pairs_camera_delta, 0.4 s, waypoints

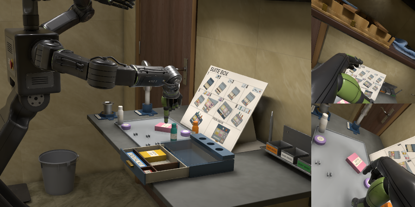R 46 52 1751, -3 94 33, 12 -32 94, 42, tips 15 8 124, 15 86 126, 6 43 74, -10 40 66, -22 40 59. L -139 -421 1790, 64 55 -53, -71 19 -67, 96, tips 15 12 123, 21 -106 124, 4 -106 125, -13 -107 122, -28 -104 102. Camera 598, 2 -97 -25

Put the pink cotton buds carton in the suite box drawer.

R: position x=+20 y=-2 z=+119 rotation rx=-4.2 ry=+15.7 rz=+3.8 grip=-1 thumb thumb_x=+0 thumb_y=-1 thumb_z=+0 index index_x=+0 index_y=+1 index_z=+0 middle middle_x=-1 middle_y=+0 middle_z=+0 ring ring_x=+0 ring_y=+0 ring_z=-1 little little_x=+0 little_y=+0 little_z=+0 | L: position x=+0 y=+0 z=+1
